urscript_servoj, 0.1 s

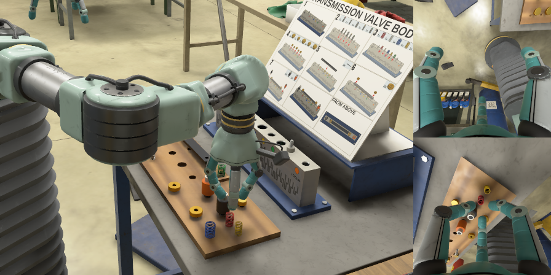R joints 81 104 -86 111 -121 102 -1, 264 -577 88, 0 0 -100, -91 41 0, 29, tips 0 -22 147, 19 11 146, -19 11 146. L joints 113 30 -88 105 -109 121 -54, 439 109 281, 0 0 -100, 0 -100 0, 142, tips 0 82 147, 71 -41 147, -71 -41 147. Torso joints 376. Base. Camera -411 -1007 644, 71 52 -48, 61 -79 4
servoj([1.4071, 1.8152, -1.4981, 1.9335, -2.1192, 1.7754, -0.0093]) # right
rq_move(204) # right
set_thumb([0.000, -0.022, 0.147]) # right
set_index([0.019, 0.011, 0.146]) # right
set_middle([-0.019, 0.011, 0.146]) # right
servoj([1.9684, 0.5187, -1.5341, 1.8268, -1.8970, 2.1075, -0.9502]) # left
rq_move(0) # left
set_thumb([0.000, 0.082, 0.147]) # left
set_index([0.071, -0.041, 0.147]) # left
set_middle([-0.071, -0.041, 0.147]) # left
set_torso([0.376])
set_base([0.000, 0.000, 0.0000])

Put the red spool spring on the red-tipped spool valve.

servoj([1.3830, 1.7905, -1.5950, 1.9273, -2.0937, 1.6249, 0.0068]) # right
rq_move(229) # right
set_thumb([0.000, -0.013, 0.147]) # right
set_index([0.012, 0.007, 0.146]) # right
set_middle([-0.012, 0.007, 0.146]) # right
servoj([1.9685, 0.5183, -1.5346, 1.8254, -1.8972, 2.1075, -0.9511]) # left
set_base([0.000, 0.000, 0.0006])
